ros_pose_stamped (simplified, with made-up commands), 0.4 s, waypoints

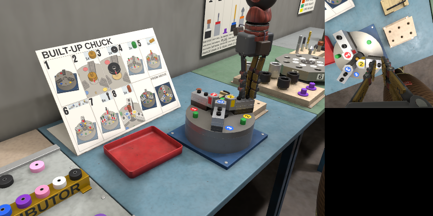R 435 146 151, -1 0 -100, -14 -99 0, 17. Camera -93 780 507, 75 -47 -47, -53 -85 1
pose: {position: {x: 0.4352, y: 0.1459, z: 0.1505}, orientation: {x: 0.997, y: -0.072, z: -0.003, w: 0.001}}
gripper: {position: 0.0170}

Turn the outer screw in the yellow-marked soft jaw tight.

pose: {position: {x: 0.4338, y: 0.1436, z: 0.1508}, orientation: {x: 0.954, y: -0.298, z: 0.000, w: 0.002}}
gripper: {position: 0.0090}
